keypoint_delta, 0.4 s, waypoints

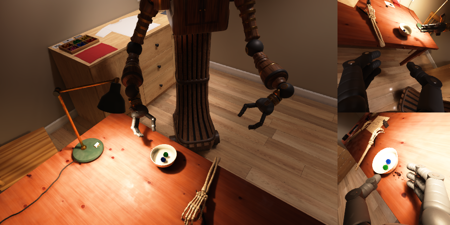R -165 846 820, 32 57 -76, -92 37 -11, 59, tips 0 -39 145, 23 38 147, 0 38 147, -23 38 147. L 338 798 822, -80 50 -32, -53 -36 77, 59, tips 0 40 145, 23 -38 147, 0 -38 147, -23 -38 147. Camera 955, -4 66 75, 100 6 0

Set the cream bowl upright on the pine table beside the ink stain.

done
